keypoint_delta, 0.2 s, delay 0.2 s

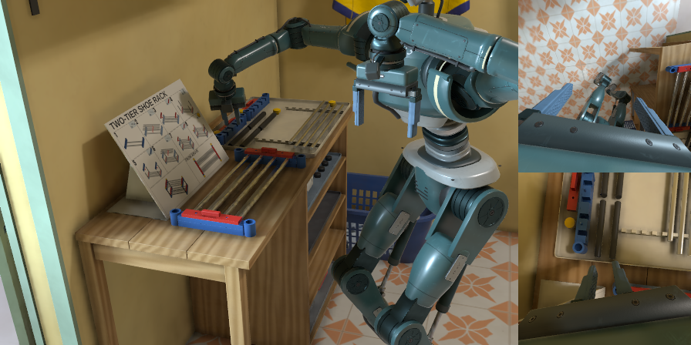R -122 669 1864, 8 91 40, 100 -7 -5, 28. L 230 432 1136, 1 100 1, -75 0 67, 110. Base. Camera 784, -2 42 91, 100 5 0

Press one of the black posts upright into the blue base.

R498535578520488525516493501 L500500500
